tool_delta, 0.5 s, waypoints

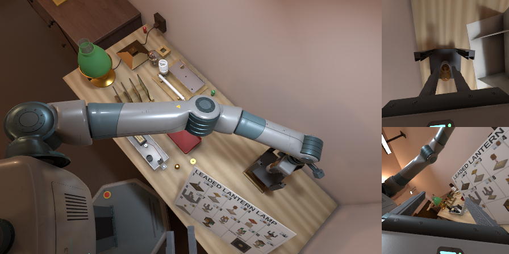R -5 894 -55, -8 -4 100, 50 86 8, 128. L 376 944 187, 0 100 0, -66 0 -75, 42. Base. Camera 1927, 3 94 35, 100 -3 0

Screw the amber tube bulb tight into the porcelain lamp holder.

R500500499500500500500 L500501500500500358500 B500500500
